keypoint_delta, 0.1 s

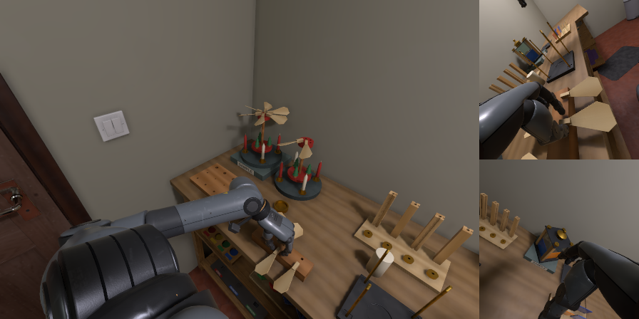R 554 324 0, 0 100 0, 81 0 59, 96, tips 17 -13 122, 29 106 123, 6 107 125, -18 107 121. L 116 596 369, 8 100 3, -93 6 36, 8, tips 17 -29 124, 25 -64 125, 6 -43 74, -13 -40 67. Base. Head 54 36. Camera 1474, 0 59 81, 100 0 0

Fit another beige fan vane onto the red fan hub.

R500500500t500500500 L500508499495500502503500499t500501500i501499500m500500500r500500500 B500500500 E500500
